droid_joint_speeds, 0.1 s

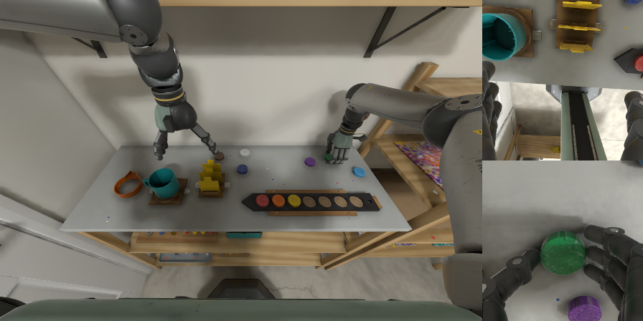R joints 102 32 -132 50 -68 31 -70, 664 -423 21, -1 0 -100, -100 0 1, 46, tips 0 -32 145, 23 30 147, 0 32 147, -23 30 147. L joints 144 29 -123 114 -69 41 -101, 462 150 256, 0 0 -100, 0 -100 0, 126, tips 0 76 145, 23 -74 147, 0 -74 147, -23 -74 147. Torso joints 703. Base. Camera 135 -1 568, 68 0 -74, 0 -100 0

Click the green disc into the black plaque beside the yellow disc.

[-0.04, 0.01, 0.07, -0.01, -0.03, -0.05, -0.02, 0.65, 0.000, 0.018, -0.002, 0.000, -0.034, 0.000, 0.000, 0.000, 0.000, 0.000, -0.034, 0.000, -0.01, 0.00, 0.00, 0.01, 0.00, -0.01, 0.01, 0.00, 0.000, 0.000, 0.000, 0.000, 0.000, 0.000, 0.000, 0.000, 0.000, 0.000, 0.000, 0.000, 0.004, 0.000, 0.000, 0.00]
